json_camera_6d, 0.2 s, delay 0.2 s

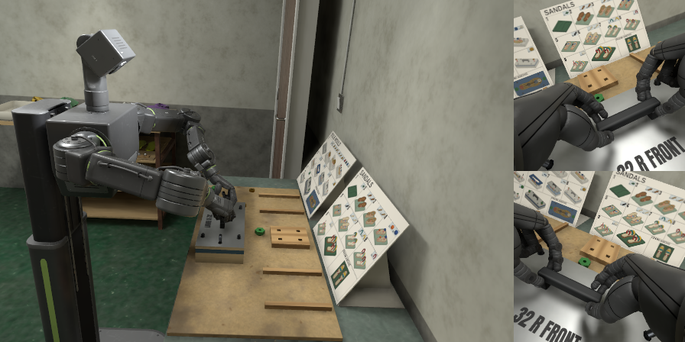R -114 155 1257, -6 70 71, 100 5 4, 18, tips 12 24 104, 20 54 105, 5 55 106, -8 34 54, -18 32 49. L -115 126 1334, -4 100 -7, -100 -4 -3, 19, tips 13 -24 105, 20 -55 106, 5 -55 105, -9 -34 55, -18 -33 50. Base. Camera 714, 6 -93 -36
{"right": {"position": [-0.114, 0.155, 1.257], "rotation": [0.006, -0.713, 0.701, 0.998, 0.045, 0.037], "gripper": 0.018, "thumb": [0.012, 0.024, 0.104], "index": [0.020, 0.054, 0.105], "middle": [0.005, 0.055, 0.106], "ring": [-0.008, 0.034, 0.054], "little": [-0.018, 0.032, 0.049]}, "left": {"position": [-0.115, 0.126, 1.334], "rotation": [0.036, -0.073, -0.997, -0.998, -0.044, -0.033], "gripper": 0.019, "thumb": [0.013, -0.024, 0.105], "index": [0.020, -0.055, 0.106], "middle": [0.005, -0.055, 0.105], "ring": [-0.009, -0.034, 0.055], "little": [-0.018, -0.033, 0.050]}, "base": [0.000, 0.000, 0.000]}

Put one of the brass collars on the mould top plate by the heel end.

{"right": {"position": [-0.114, 0.155, 1.257], "rotation": [0.006, -0.713, 0.701, 0.998, 0.045, 0.037], "gripper": 0.018, "thumb": [0.012, 0.024, 0.104], "index": [0.020, 0.054, 0.105], "middle": [0.005, 0.055, 0.105], "ring": [-0.008, 0.034, 0.055], "little": [-0.018, 0.033, 0.050]}, "left": {"position": [-0.114, 0.127, 1.333], "rotation": [0.036, -0.073, -0.997, -0.999, -0.044, -0.033], "gripper": 0.019, "thumb": [0.013, -0.023, 0.105], "index": [0.019, -0.055, 0.105], "middle": [0.005, -0.055, 0.105], "ring": [-0.009, -0.034, 0.055], "little": [-0.018, -0.033, 0.050]}, "base": [0.000, 0.000, 0.000]}
